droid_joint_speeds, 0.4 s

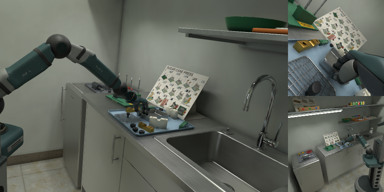R joints 55 41 86 -1 -6, 491 -587 934, 12 -28 -95, 62 -73 30, 0, tips 16 38 122, 22 50 124, 5 51 124. Torso joints 571. Base. Camera -771 -561 1371, 97 -1 -25, 2 -99 12

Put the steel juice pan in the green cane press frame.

[0.00, -0.02, 0.00, 0.02, 0.00, 1.00, 0.003, 0.012, -0.009, 0.000, -0.010, -0.007, 0.000, -0.007, -0.003, 0.000, 0.000, 0.000, 0.000]
